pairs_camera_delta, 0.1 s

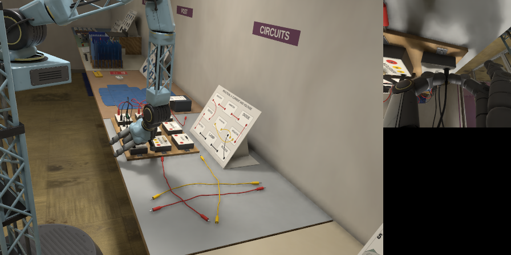R -258 74 1429, -45 47 76, -80 15 -57, 4, tips 0 -16 158, 30 94 177, 0 11 161, -30 94 177. Base. Camera 712, 8 -92 -39

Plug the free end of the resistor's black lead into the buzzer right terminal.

position x=-1 y=+6 z=+3 rotation rx=-0.2 ry=+0.0 rz=-0.1 grip=-4 thumb thumb_x=+0 thumb_y=+17 thumb_z=-11 index index_x=+0 index_y=+0 index_z=+0 middle middle_x=+0 middle_y=-27 middle_z=-20 ring ring_x=+0 ring_y=+1 ring_z=+0 | base forward=+0 left=+0 turn_left=+0.0
